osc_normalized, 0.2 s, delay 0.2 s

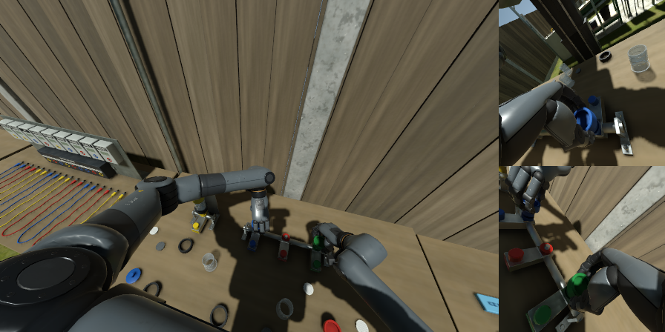R 471 -166 107, 0 1 -100, 89 45 0, 45, tips 17 18 124, 26 78 125, 6 80 125, -15 73 121. L 476 95 106, 1 -1 -100, 90 43 0, 45, tips 18 -16 123, 26 -76 124, 6 -78 124, -15 -72 121. Base. Camera 129 24 776, 70 21 -68, 29 -96 0

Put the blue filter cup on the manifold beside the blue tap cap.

[0.006, 0.001, -0.001, 0.004, 0.000, -0.614, 0.37, 0.000, 0.000, 0.000, 0.000, 0.000, 0.000, 0.000, 0.000, 0.000, 0.000, 0.000, 0.000, 0.000, 0.000, 0.000, 0.001, -0.015, -0.636, 0.37, 0.000, 0.000, 0.000, 0.000, 0.000, 0.000, 0.000, 0.000, 0.000, 0.000, 0.000, 0.000, 0.000, 0.000, 0.000]
